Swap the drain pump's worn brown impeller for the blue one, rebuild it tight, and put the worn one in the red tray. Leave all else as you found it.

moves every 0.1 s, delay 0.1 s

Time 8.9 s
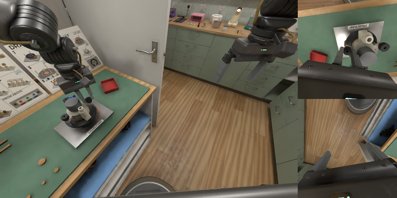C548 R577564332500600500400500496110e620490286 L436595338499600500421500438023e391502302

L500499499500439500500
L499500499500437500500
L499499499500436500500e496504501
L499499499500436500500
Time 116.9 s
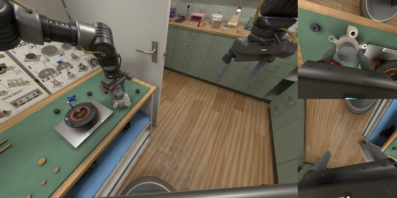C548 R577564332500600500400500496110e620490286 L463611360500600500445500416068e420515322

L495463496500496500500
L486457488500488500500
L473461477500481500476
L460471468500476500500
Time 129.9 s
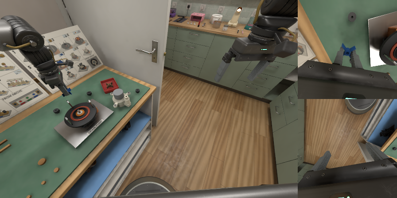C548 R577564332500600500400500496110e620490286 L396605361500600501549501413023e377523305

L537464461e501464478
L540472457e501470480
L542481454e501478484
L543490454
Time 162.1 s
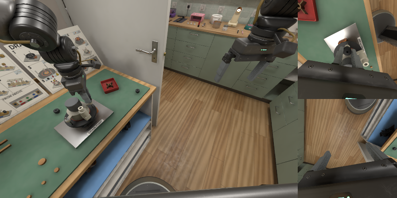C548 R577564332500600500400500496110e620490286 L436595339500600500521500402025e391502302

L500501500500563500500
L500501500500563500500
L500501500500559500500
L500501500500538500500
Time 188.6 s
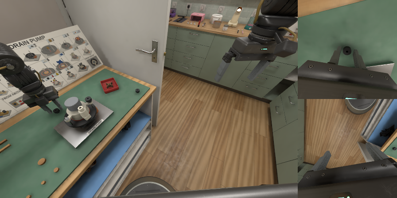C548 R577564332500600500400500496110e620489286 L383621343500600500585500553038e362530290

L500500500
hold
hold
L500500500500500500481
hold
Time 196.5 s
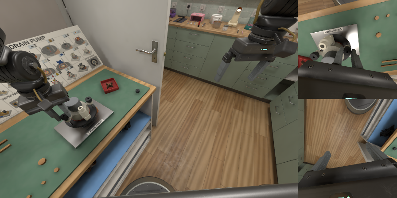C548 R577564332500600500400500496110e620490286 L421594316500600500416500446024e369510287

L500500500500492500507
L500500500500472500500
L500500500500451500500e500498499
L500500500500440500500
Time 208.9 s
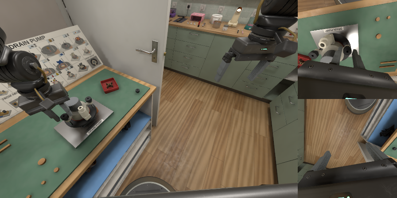C548 R577564332500600500400500496110e620490286 L421595316500600500421500439035e369509287

L500500499500440500500
L500499500500437500500e500498499
L500500500500437500500
L500500500501437500500e500498498
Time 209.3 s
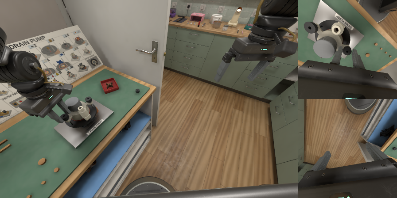C548 R577564332500600500400500496110e620490286 L421595316500600500493500400031e369509287

L500500499501437500500
L500499499500437500500
L500499500500436500500e501498500
L500500500500437500500
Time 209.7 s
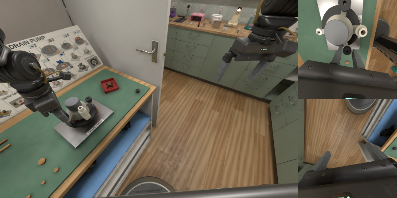C548 R577564332500600500400500496110e620490286 L421594316500600500574500432031e369509287

L500500500500436500500e501497499
L500500500500436500500
L500499500500437500500
L500500500500437500500e501498499
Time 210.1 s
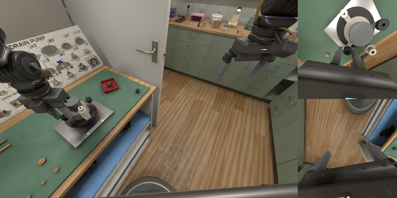C548 R577564332500600500400500496110e620490286 L421595316500600500599500516031e370508287

L500500500500437500500
L500500500500437500500
L500500500500437500500e501499500
L500500500500437500500
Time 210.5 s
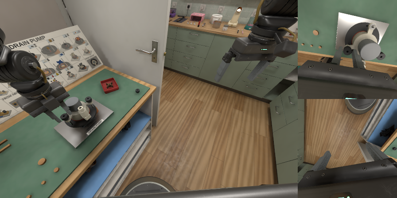C548 R577564332500600500400500496110e620490286 L421595316500600500549500587031e369508286

L500499500500437500500
L500500499500437500500e501498499
L500500500500436500500
L500500500500437500500
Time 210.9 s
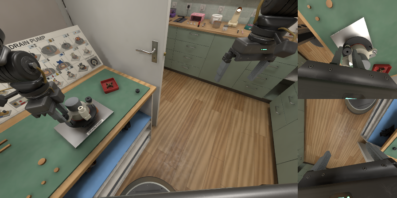C548 R577564332500600500400500496110e620490286 L421595316500600500462500593031e370508286

L500500500500437500500e501498500
L500500500500441500500
L500499500500462500500
L500500499500484500500
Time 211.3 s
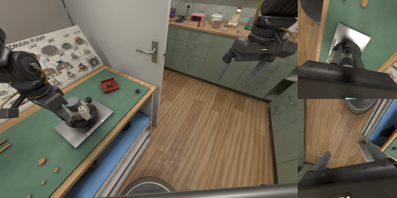C548 R577564332500600500400500496110e620490286 L421595316500600500406500534031e370507286

hold
L500500500
hold
L500500500500501500488
L500500500500503500500
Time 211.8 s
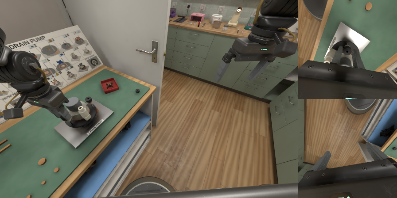C548 R577564332500600500400500496110e620490286 L421595316500600500404500528031e370507286

L500500500500517500500
L500500500500539500500e500500499
L500500500500556500500
L500500500500563500494
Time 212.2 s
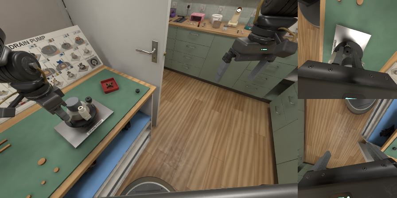C548 R577564332500600500400500496110e620489286 L421594316500600500420500560025e370507286

L500500500500563500500e500500500
L500500500500564500500
L500500500500564500500
L500500500500564500500e500500500
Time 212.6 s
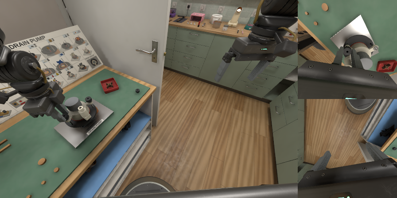C548 R577564332500600500400500496110e620490286 L421594316500600500498500600025e370508286

L500500499500563500500
L500500499500563500500
L500500499500563500500e501500500
L500500499500563500500
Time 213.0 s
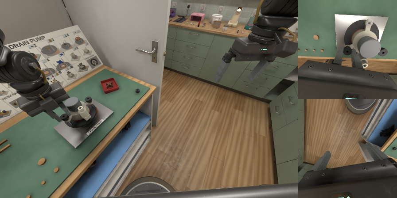C548 R577564332500600500400500496110e620490286 L421595316500600500577500564025e369508286

L500500499500563501500
L500500499500563501500
L500500499500563500500e501500501
L500500499500564500500
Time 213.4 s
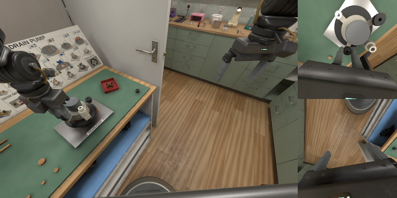C548 R577564332500600500400500496110e620490286 L421595316500600500598500480025e369509286

L500500499500563500500
L500500499500564500500e501500500
L500500499500564500500
L500500499500563501500
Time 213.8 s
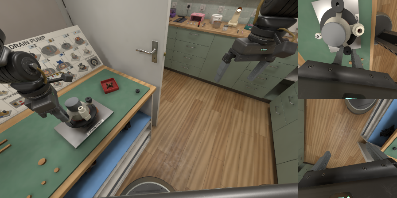C548 R577564332500600500400500496110e620490286 L421595316500600500545500411025e369509287

L500500499500563501500e501500501
L500500500500563500500
L500500500500564500500
L500500500500563500500e500500500
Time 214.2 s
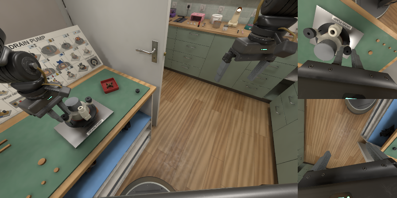C548 R577564332500600500400500496110e620490286 L421595316500600500458500409025e369509287

L500500500500550500500
L500500500500526500500
hold
hold
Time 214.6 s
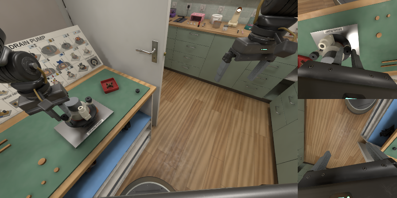C548 R577564332500600500400500496110e620490286 L421595316500600500416500446025e369509287

hold
L500500500500498500510
L500500500500492500506
L500500500500472500500
L500500500500451500500e501498499
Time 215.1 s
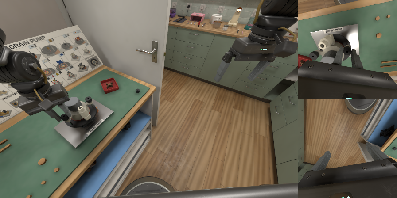C548 R577564332500600500400500496110e620490286 L421595316500600500418500442025e369510287

L500499500500439500500
L500499500500437500500
L500500499500437500500e500499500
L500500500500437500500
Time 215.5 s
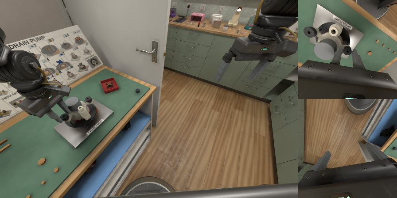C548 R577564332500600500400500496110e620490286 L421594316500600500482500402031e369509287

L500500500500437500500e501497499
L500500500500437500500
L500500500500436500500
L500499500500437500500e500499499
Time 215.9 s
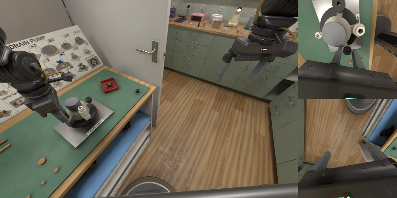C548 R577564332500600500400500496110e620490286 L421595316500600500566500425031e370509287

L500500500500437500500
L500500500500436500500e501497499
L500500500500436500500
L500499500500437500500
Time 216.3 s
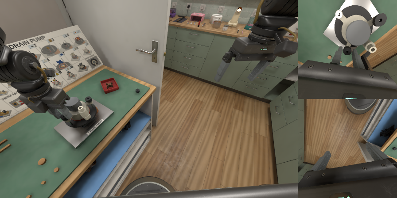C548 R577564332500600500400500496110e620490286 L421595316500600500600500504031e369509287

L500500499500437500500e501498499
L500500499500437500500
L500499500500437501500
L500499500500436500500e501499500
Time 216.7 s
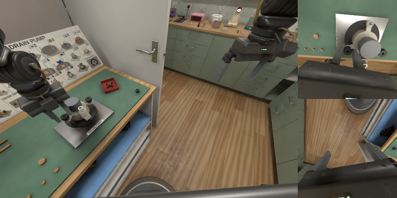C548 R577564332500600500400500496110e620490286 L421595316500600500559500581031e370508286

L500500500500437500500
L500500500500437500500
L500500500500436500500e501498500
L500500500500436500500
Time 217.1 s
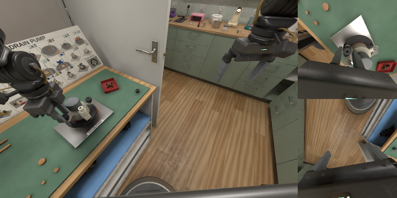C548 R577564332500600500400500496110e620490286 L421595316500600500474500596031e370508286

L500500500500437500500
L500500500500441500500e501499499
L500500500500461500500
hold
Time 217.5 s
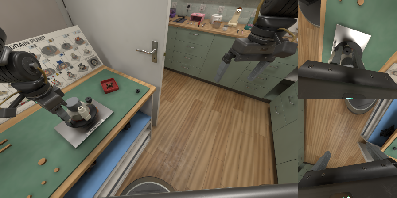C548 R577564332500600500400500496110e620490286 L421595316500600500409500541031e370507286

hold
hold
L500500500500502499484
L500500500500507499500
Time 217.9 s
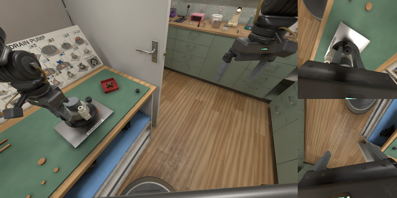C548 R577564332500600500400500496110e620490286 L421594316500600500404500528031e370507286

L500500499500524500500
L500500499500542501500
L500500500500551500500e501499500
L500500500500553500500
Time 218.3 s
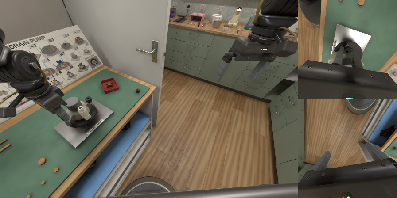C548 R577564332500600500400500496110e620490286 L421594316500600500418500557023e370508286

L500500500500554500500
L500500500500553500500e500500500
L500500500500553500500
L500500500500553500500
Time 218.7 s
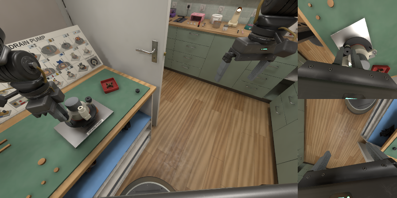C548 R577564332500600500400500496110e620490286 L421594316500600500478500598023e370508286

L500500500500553500500
L500500500500552500500e500499500
L500500500500546500500
L500500500500540500500
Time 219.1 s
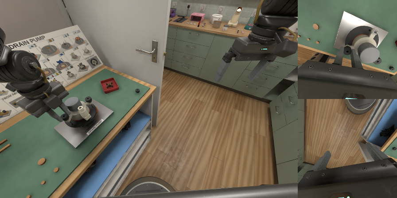C548 R577564332500600500400500496110e620490286 L421594316500600500551500586023e370508286

L500500500500536500500
L500500500500535500500e500499499
L500500500500535500500
L500500500500535500500
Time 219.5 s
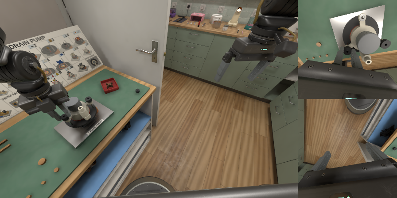C548 R577564332500600500400500496110e620490286 L421594316500600500588500547023e370508287

L500500500500535500500
L500500500500535500500
L500500500500535500500e500498499
L500500500500535500500
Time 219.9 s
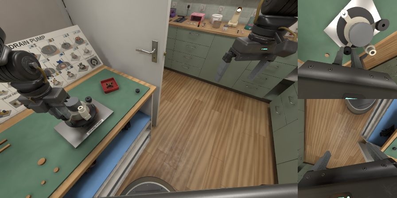C548 R577564332500600500400500496110e620490286 L421594316500600500600500500023e369509287

L500500500500535500500
L500500500500535500500
L500500500500535500500
L500500500500535500500e500499500
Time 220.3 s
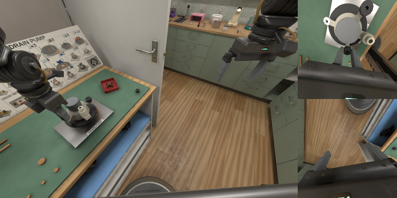C548 R577564332500600500400500496110e620490286 L421594316500600500587500452023e369509287

L500500500500535500500
L500500500500535500500
L500500500500535500500
L500500500500535500500e500499499
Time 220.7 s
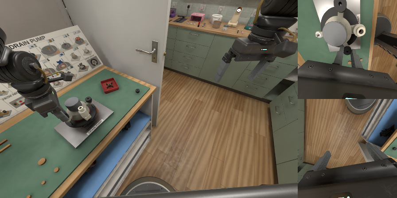C548 R577564332500600500400500496110e620490286 L421595316500600500554500416023e369509287

L500500500500536500500
L500500500500536500500
L500500500500536500500
L500500500500534500500
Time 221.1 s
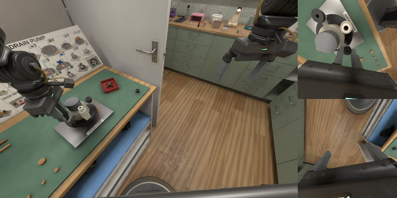C548 R577564332500600500400500496110e620490286 L421595316500600500507500400023e369509287

L500500500500526500500e501498499
L500500500500518500500
L500500500500514500500
L500500500500513500500
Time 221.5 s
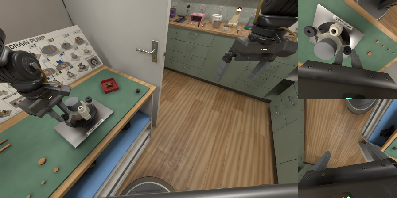C548 R577564332500600500400500496110e620490286 L421594316500600500471500404023e369509287

L500500500500512500500
L500500500500512500500
L500500500500500500500
L500500500500495500500
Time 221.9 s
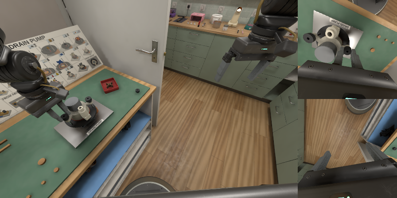C548 R577564332500600500400500496110e620489286 L421594316500600500455500411023e369509287

hold
hold
hold
hold
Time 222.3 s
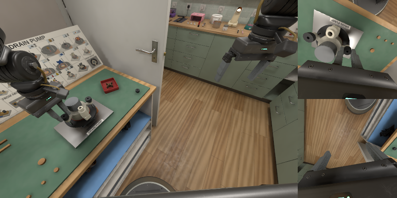C548 R577564332500600500400500496110e620489286 L421594316500600500459500409023e369509287

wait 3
L500500500500500500510
L500500500500500500508
hold
hold
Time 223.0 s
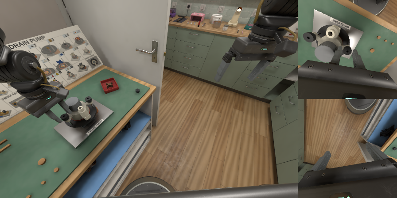C548 R577564332500600500400500496110e620489286 L421594316500600500459500409031e369509287

L500496500
L500483500e503486491
L501468501500496500500e508473483
L506455504500485500500e514467482
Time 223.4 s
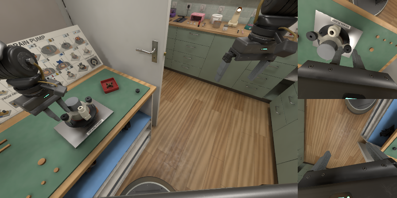C548 R577564332500600500400500496110e620490286 L421590316500600500459500409031e370507285

L513450511500472500500
L524460524500463500500
L535477536500459500507e542478525
L542495544499457500500e549486537
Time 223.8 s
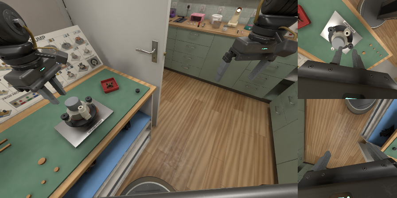C548 R577563332500600500400500496110e620489287 L428572323500600500499500400031e377495283

L545506547500456500500
L546514547500456500500
L545519545501455500500
L543524544501455500500
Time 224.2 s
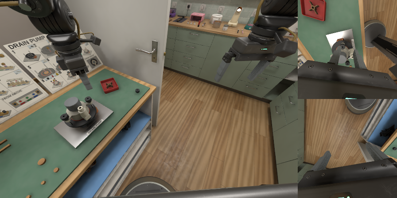C548 R577564332500600500400500496110e620489286 L447575341500600499558499418038e397493298

L543527544501455500500
L542529543501456500500
L542531543501456500500e552525529
L541533542501455500500e556527525
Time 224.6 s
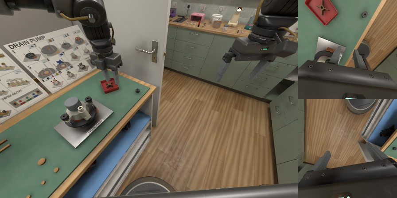C548 R577564332500600500400500496110e620489286 L464586358500600499595500469038e417503314

L540534541501455500500e556534523
L539538539501455500500
L534540536501459500500
L524541526501468500500
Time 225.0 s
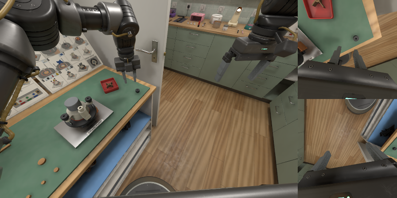C548 R577564332500600500400500496110e620489286 L481600374500600499595500531038e441516324

L514539515501479500500
L505534506501490500500
L500526502501497500500
L499514500
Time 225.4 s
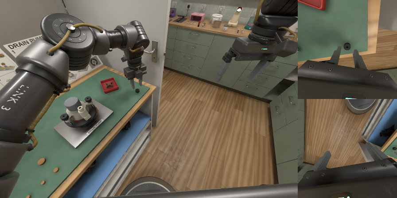C548 R577564332500600500400500496110e620489286 L486614380500600499584500554038e454531327

L500506500
hold
hold
hold
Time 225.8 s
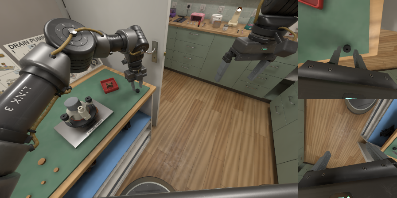C548 R577564332500600500400500496110e620489286 L486617380500600500584500555038e453534328

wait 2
L499506499
L499511499
L500512499
L500508500
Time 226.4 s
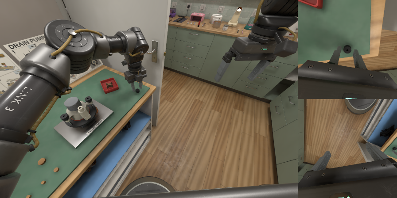C548 R577564332500600500400500496110e620489286 L486619380500600500584500554038e452535329

L500504500
L500502500
hold
hold
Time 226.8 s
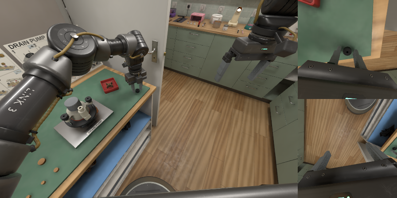C548 R577564332500600500400500496110e620489286 L486621380500600500584500554038e452537329

hold
L500500500500500500481
hold
hold
hold
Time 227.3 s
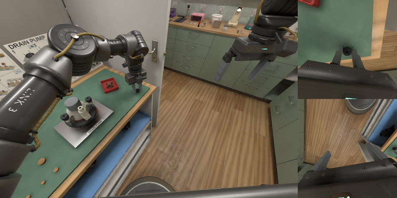C548 R577564332500600500400500496110e620489286 L486621380500600500584500554024e453537329

hold
L499499499500500500495
L497492498500495500500
L493478496501487500500
L482467490501474500500e472472497
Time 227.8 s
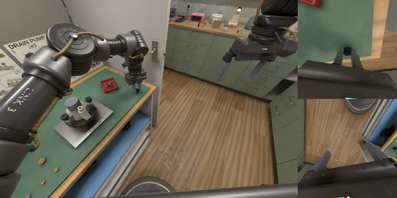C548 R577564332500600500400500496110e620489286 L486621379500600500583500556023e452536329

L467462480500460500500e454461493
L454463473499450500500e442459488
L449466469499447499500e438462483
L447470468499446499500e439466478
